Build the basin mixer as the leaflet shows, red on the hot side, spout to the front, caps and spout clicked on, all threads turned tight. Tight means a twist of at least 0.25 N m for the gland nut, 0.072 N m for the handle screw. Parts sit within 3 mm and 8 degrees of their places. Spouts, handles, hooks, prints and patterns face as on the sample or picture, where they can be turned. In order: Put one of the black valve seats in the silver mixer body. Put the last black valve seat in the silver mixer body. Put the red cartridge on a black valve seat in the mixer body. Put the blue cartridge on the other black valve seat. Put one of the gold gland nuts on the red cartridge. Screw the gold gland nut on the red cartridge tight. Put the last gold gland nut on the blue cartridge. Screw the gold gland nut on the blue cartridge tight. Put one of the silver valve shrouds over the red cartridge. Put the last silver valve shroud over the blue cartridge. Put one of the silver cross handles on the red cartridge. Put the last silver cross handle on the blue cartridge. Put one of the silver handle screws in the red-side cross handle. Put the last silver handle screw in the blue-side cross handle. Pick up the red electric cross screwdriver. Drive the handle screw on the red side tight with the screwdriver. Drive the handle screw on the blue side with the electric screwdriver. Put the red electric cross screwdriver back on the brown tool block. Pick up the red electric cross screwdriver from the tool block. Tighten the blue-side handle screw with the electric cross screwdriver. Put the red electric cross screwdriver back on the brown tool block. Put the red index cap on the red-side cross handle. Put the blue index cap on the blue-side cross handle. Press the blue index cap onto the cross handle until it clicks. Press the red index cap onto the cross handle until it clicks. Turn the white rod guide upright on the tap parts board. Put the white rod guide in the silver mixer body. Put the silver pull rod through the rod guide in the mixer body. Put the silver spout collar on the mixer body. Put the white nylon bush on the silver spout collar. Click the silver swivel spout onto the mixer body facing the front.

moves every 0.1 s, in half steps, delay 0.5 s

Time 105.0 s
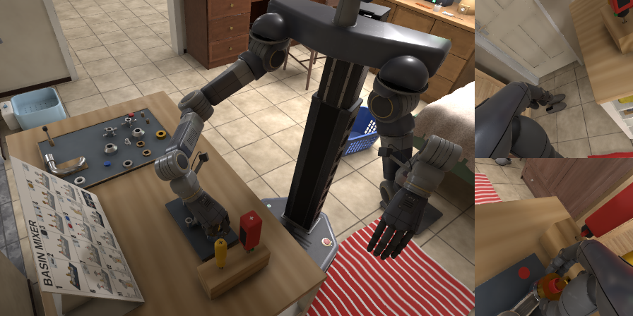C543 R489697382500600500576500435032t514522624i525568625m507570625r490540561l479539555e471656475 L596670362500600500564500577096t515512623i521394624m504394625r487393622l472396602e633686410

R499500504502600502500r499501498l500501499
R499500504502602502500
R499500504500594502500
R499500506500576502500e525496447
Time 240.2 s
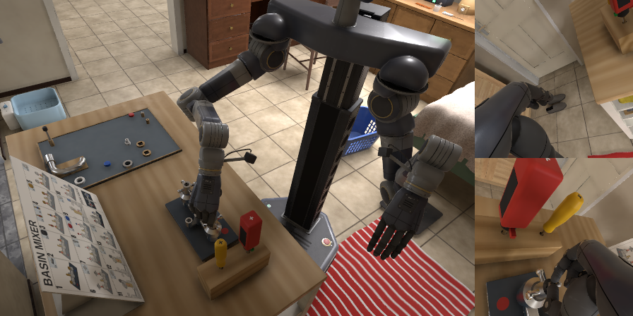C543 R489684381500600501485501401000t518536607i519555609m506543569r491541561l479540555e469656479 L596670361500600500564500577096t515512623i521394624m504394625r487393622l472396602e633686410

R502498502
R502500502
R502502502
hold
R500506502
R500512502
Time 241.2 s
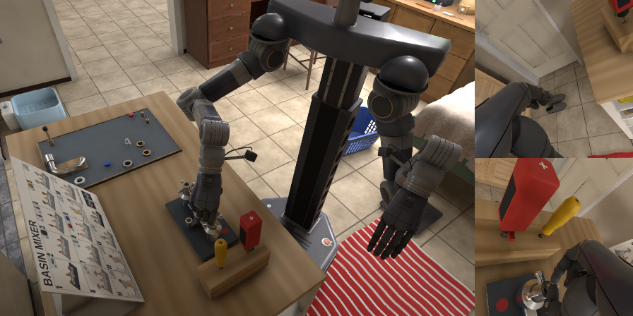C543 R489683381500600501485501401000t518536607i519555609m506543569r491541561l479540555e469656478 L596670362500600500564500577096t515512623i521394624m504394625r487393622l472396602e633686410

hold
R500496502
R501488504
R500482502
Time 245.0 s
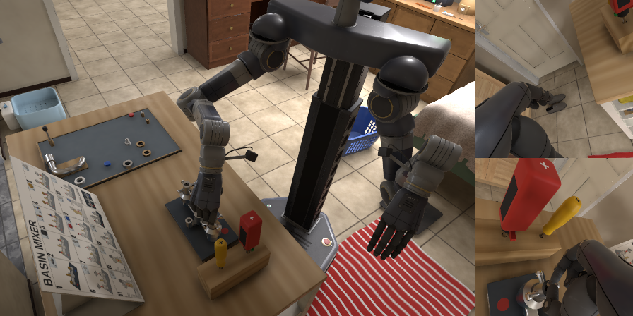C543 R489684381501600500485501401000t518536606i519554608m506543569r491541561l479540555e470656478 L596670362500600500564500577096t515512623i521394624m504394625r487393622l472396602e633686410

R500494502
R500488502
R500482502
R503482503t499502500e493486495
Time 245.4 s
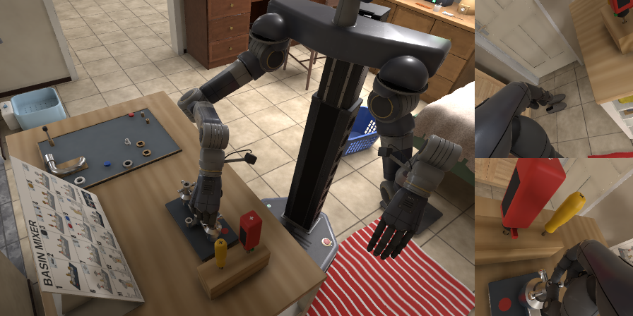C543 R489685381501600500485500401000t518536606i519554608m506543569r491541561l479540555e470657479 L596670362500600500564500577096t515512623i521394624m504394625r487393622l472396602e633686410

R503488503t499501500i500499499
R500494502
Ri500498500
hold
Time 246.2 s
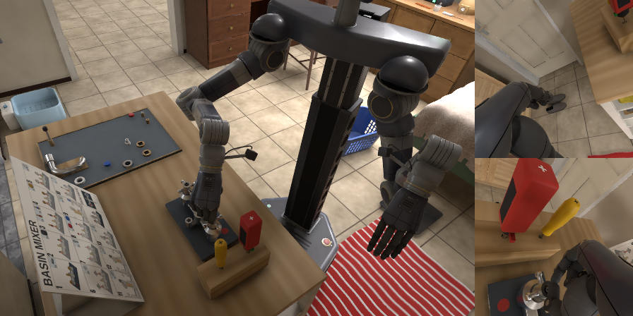C543 R489682381501600500485501401000t518539605i519552607m506543569r491541561l479540555e469655478 L596670362500600500564500577096t515512623i521394624m504394625r487393622l472396602e633686410

hold
hold
R500490502
R500482502
R500478502
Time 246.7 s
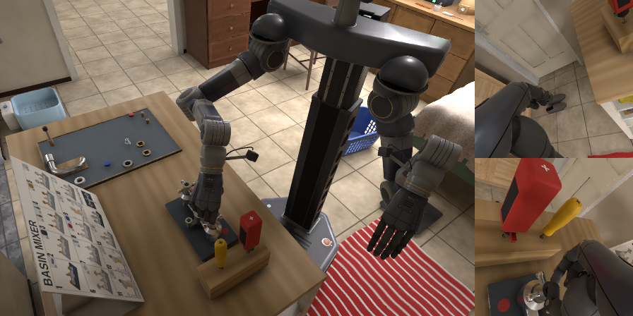C543 R490683381500600501485501401000t518539606i519551607m506543569r491541561l479540555e469655478 L596670361500600500564500577096t515512623i521394624m504394625r487393622l472396602e633686410

R501478504
hold
R500494502
hold
hold
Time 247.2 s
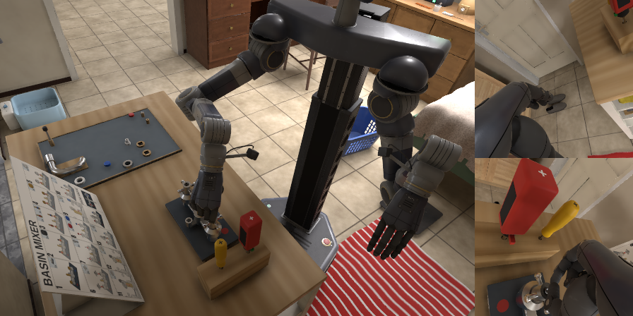C543 R490680381500600501485501401000t517539606i519551607m506543569r491541561l479540555e469654477 L596670362500600500564500577096t515512623i521394624m504394625r487393622l472396602e633686410

R497482507
R493468516t500500499i500501500m500500501r499500501l500499501
R480470539500502500500t500497500i499506500m500500502r499500502l501499503
R467480563t500495500i499508500m500501504r500501503l501499503
R454490580500504500500t500495501i499507500r500500502l501499503e484512575
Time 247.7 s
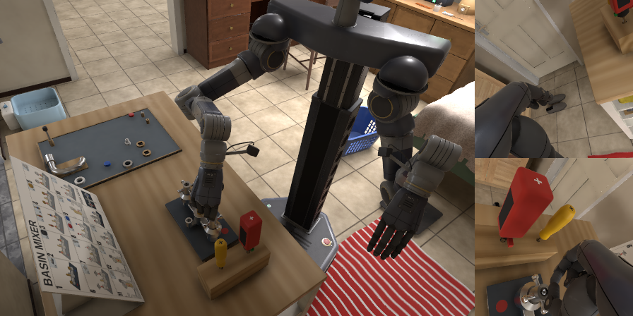C543 R490678381500600501485501401000t517539606i519551607m506543569r491541561l479540555e468653476 L596670361500600500564500577096t515512623i521394624m504394625r487393622l472396602e633686410

R449502591500504500500m500500502r500500502l500500502e489518589
R446508596500504500500m500500502l500500502e501526594
R446510596500504500500r500500501e511528594
R446512596502504500500r500499501e517526593
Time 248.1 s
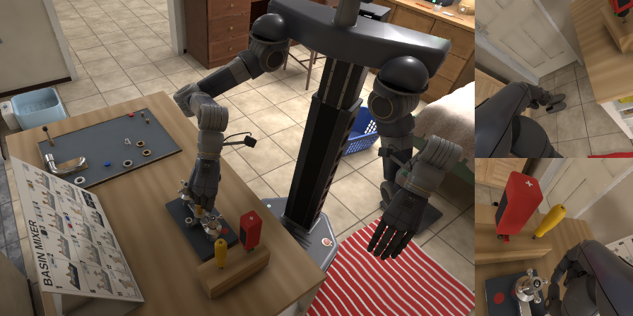C543 R486672389500600501484501401000t517537606i519556607m506543571r490541563l479539557e466653482 L596670361500600500564500577096t515512623i521394624m504394625r487393622l472396602e633686410

R448514596502504500500e524524589
R447512594500504500500e531522585
R445512594500506500500e536520580
R446512596502506500500e539518573
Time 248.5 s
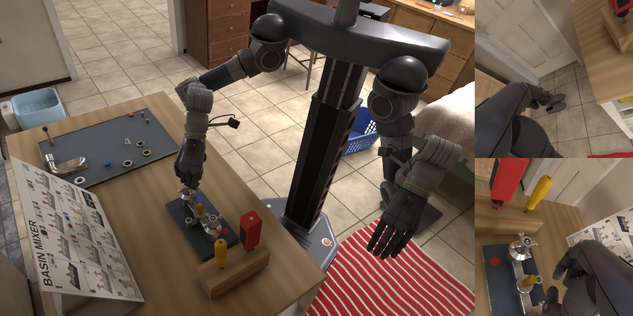C543 R476673406500600500481500402003t517534606i518560608m506544573r490541565l479539559e465657498 L596670362500600500564500577096t515512623i521394624m504394625r487393622l472396602e633686410

R448512596502504500500e542516566
R447512594500504500500e544512560
R445512594500506500500e545510553
R445512594500506500500e541506546
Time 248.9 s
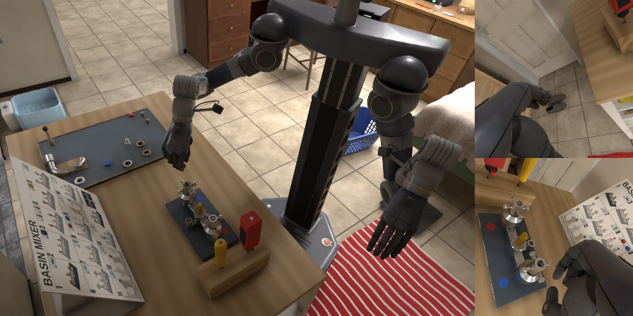C543 R462677429500600500477500403003t517533606i518560608m506544574r490540566l479539560e473664522 L596670362500600500564500577096t515512623i521394624m504394625r487393622l472396602e633686410

R448512596502506500500e536504541
R448510596502506500500e533500536
R447510594500504500500e527498531
R447512594500504502500e523494528
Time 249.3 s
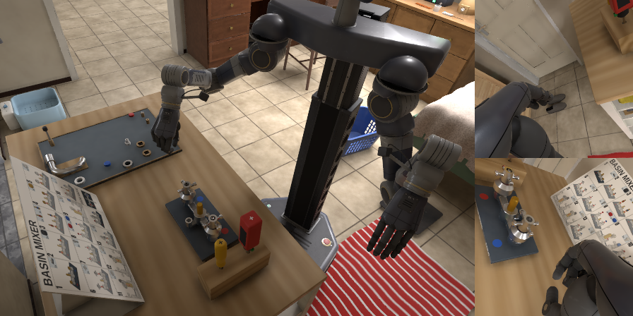C543 R450679450500600500474500404003t517533606i518560608m506544574r490540566l479539560e483667536 L596670362500600500564500577096t515512623i521394624m504394625r487393622l472396602e633686410

R446512596500506502500e518492525
R446512596500506500500e511498512
R447512594500506500500e504502501
R449512591
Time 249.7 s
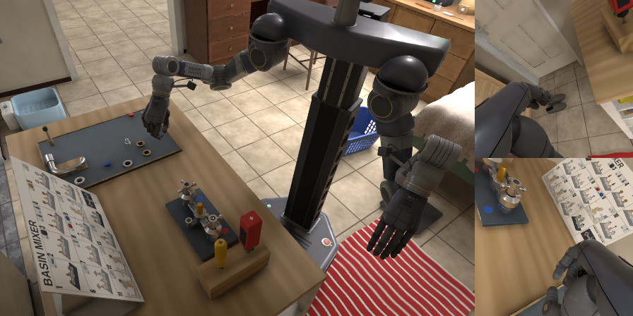C543 R440682468501600500470500405003t517533606i518560608m506544574r490540566l479539560e490668542 L596670362500600500564500577096t515512623i521394624m504394625r487393622l472396602e633686410

R447512594502504500500
R448510596502506500500
R448510596500506502500
R447514594500504502500
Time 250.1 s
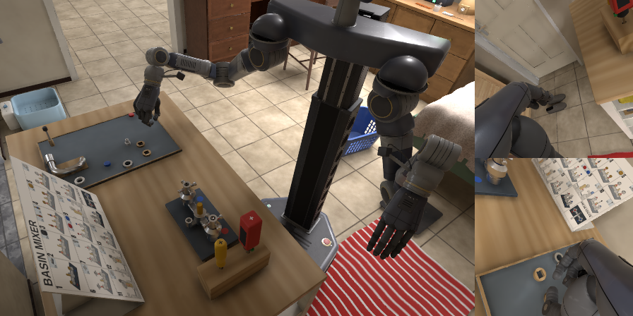C543 R427685491500600499466499406003t517533606i518560608m506544574r490540566l479539560e494667547 L596670362500600500564500577096t515512623i521394624m504394625r487393622l472396602e633686409

R449516591500504500500e474462510
R455522582500504500500e473462508
R462528570502504502500
R476534548
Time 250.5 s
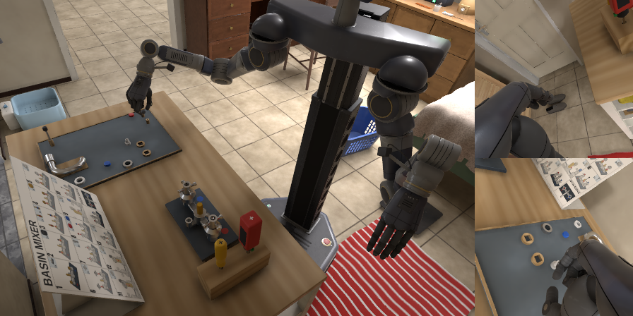C543 R416687510501600500463500407003t517533606i518560608m506544574r490540566l479539560e493664549 L596670362500600500564500577096t515512623i521394624m504394625r487393622l472396602e633686410

R487536525
R496524511
hold
hold
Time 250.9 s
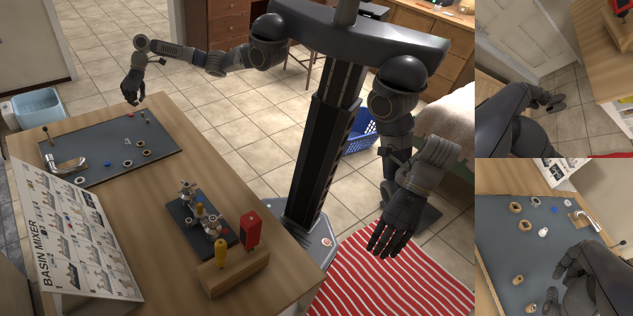C543 R404693530501600499460500408003t517533606i518560608m506544574r490540566l479539560e486655551 L596670362500600500564500577096t515512623i521394624m504394625r487393622l472396602e633686410

hold
hold
hold
R503498497
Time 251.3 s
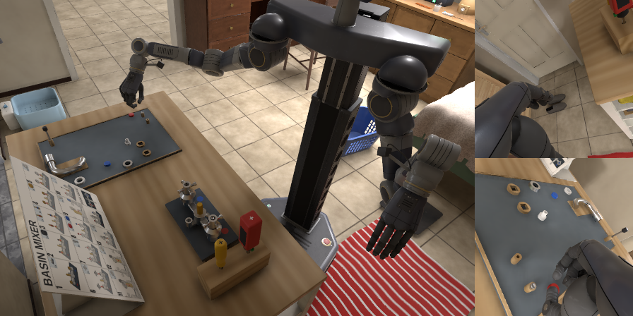C543 R402698534500600500460500408003t517533606i518560608m506544574r490540566l479539560e484655550 L596670362500600500564500577096t515512623i521394624m504394625r487393622l472396602e633686410

hold
hold
hold
R513508495
R521522493
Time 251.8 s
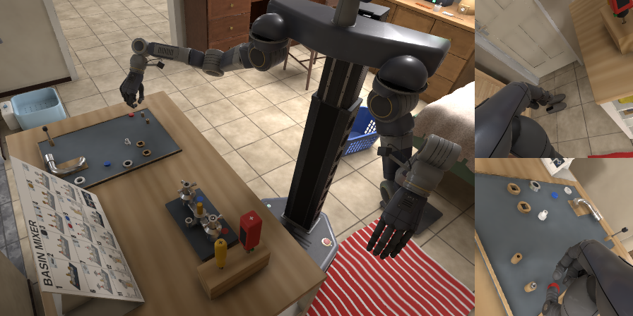C543 R403698533500600500460500408003t517533606i518560608m506544574r490540566l479539560e485655550 L596670362500600500564500577096t515512623i521394624m504394625r487393622l472396602e633686410

R520532496500502500500
R512534497
R506528499
R504520499
R502510500
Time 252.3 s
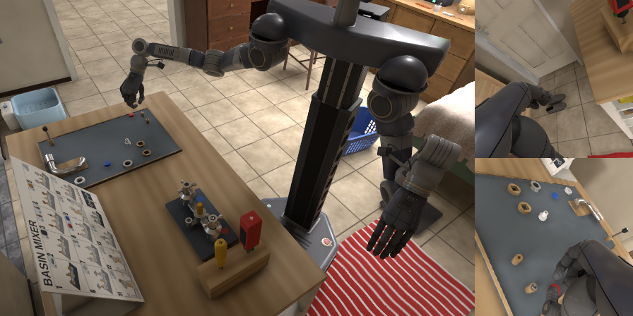C543 R403699533500600500460500408003t517533606i518560608m506544574r490540566l479539560e486656550 L596670362500600500564500577096t515512623i521394624m504394625r487393622l472396602e633686410

hold
R502498502
hold
hold
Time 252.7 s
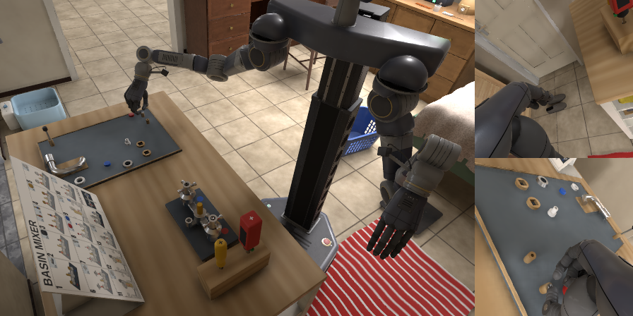C543 R406707532500600500459500409003t517533606i518560608m506544574r490540566l479539560e489661549 L596670362500600500564500577096t515512623i521394624m504394625r487393622l472396602e633686409

hold
Rt500505500i500495500
hold
Ri501495500
Rt500498500i501495500
Rt500499499i500498499l500500499
Rt500500498m500500498r500500498l500500498
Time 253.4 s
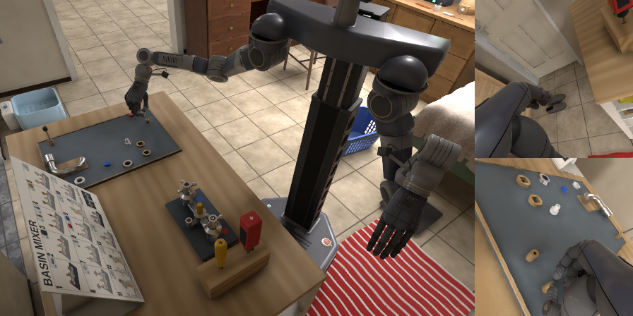C543 R406708532500600500459500409003t517534606i518560608m506544574r490540566l479539560e489661548 L596670362500600500564500577096t515512623i521394624m504394625r487393622l472396602e633686410

Rt500504498i500498498m500500497r500500497l500500497
Rt501504499m500500497r500500497
Rm500500497r500500497l501501498
Rt501502499m500500497r500501498
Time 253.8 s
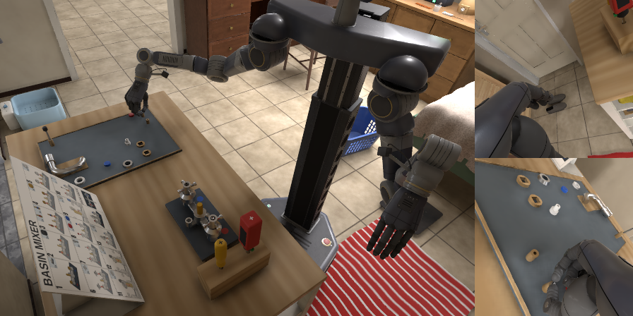C543 R406708532500600500459500409000t517535607i519555609m507544574r490540566l479539560e489661548 L596670362500600500564500577096t515512623i521394624m504394625r487393622l472396602e633686410

Rl500501498
R502498500r500501499
R502494502
R502490502
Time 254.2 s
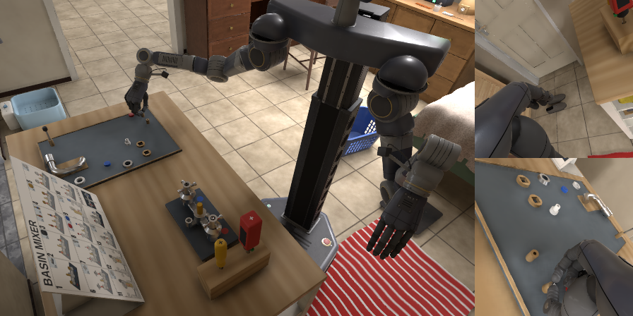C543 R406708532500600500459500409000t517536606i519555608m507544571r490540563l478539557e489661548 L596670362500600500564500577096t515512623i521394624m504394625r487393622l472396602e633686410

R502486502
R502488500
hold
hold
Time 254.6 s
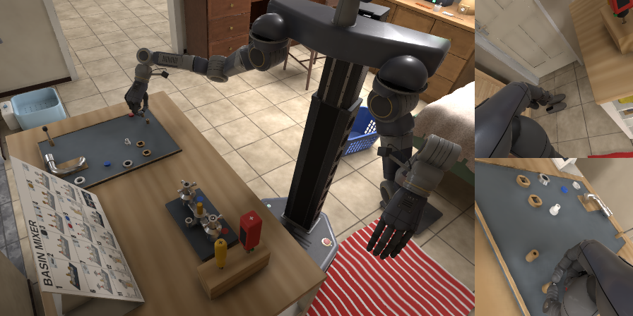C543 R406708532500600500459500409000t518535606i519555608m507544568r490541561l478540555e489661549 L596670362500600500564500577096t515512623i521394624m504394625r487393622l472396602e633686409

hold
R502488502
R504474499
R510460490e507492511
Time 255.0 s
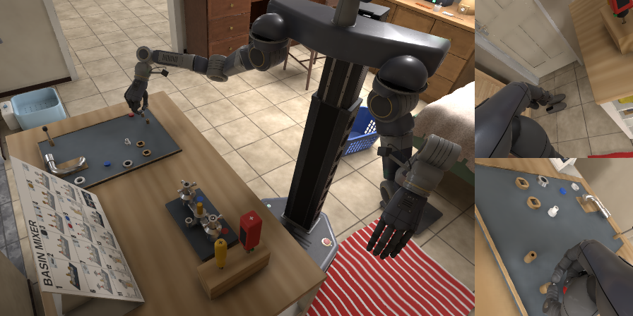C543 R406706532500600500459500409000t518535606i519555608m507544568r490541561l478540555e489660549 L596670362500600500564500577096t515512623i521394624m504394625r487393622l472396602e633686409

R515454476e511496512
R526456453e518512506
R540464430
R546474414e523546474
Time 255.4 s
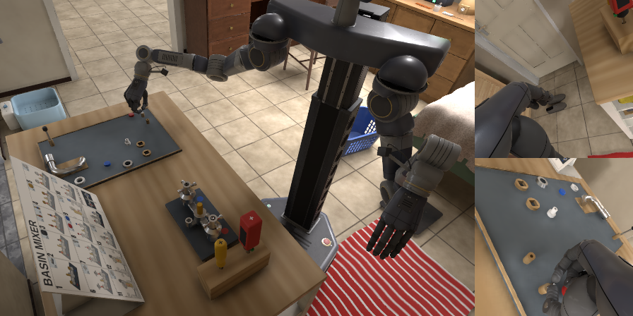C543 R406703532500600500459500409000t518535606i519555608m507544568r490541561l478540555e488660549 L596670362500600500564500577096t515512623i521394624m504394625r487393622l472396602e633686409

R549478409e519556455
R549480409e515548458
R550480411e514534470
R552480410e511524477
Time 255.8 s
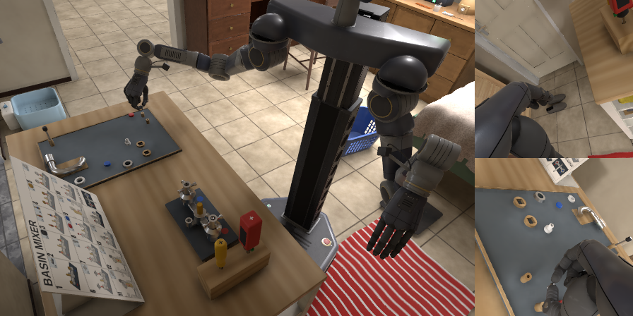C543 R411694522500600500459500409000t518535606i519555608m507544568r490541561l478540555e492662551 L596670362500600500564500577096t515512623i521394624m504394625r487393622l472396602e633686409

R551480409e507520478
R549482407e501516475
R549482407e497514476
R549480409
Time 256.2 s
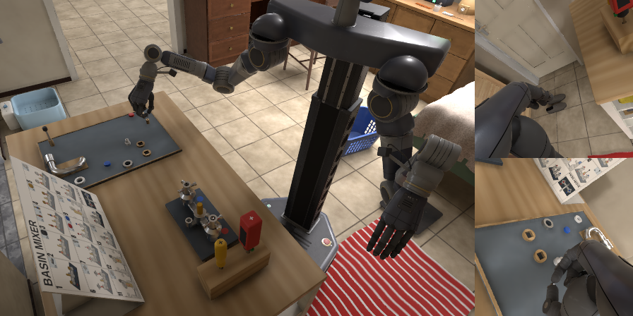C543 R420691504500600500459500409000t518535606i519555608m507544568r490541561l478540555e495671544 L596670362500600500564500577096t515512623i521394624m504394625r487393622l472396602e633686409

R549480409
R549482409
R549482409
R551480409e471494472
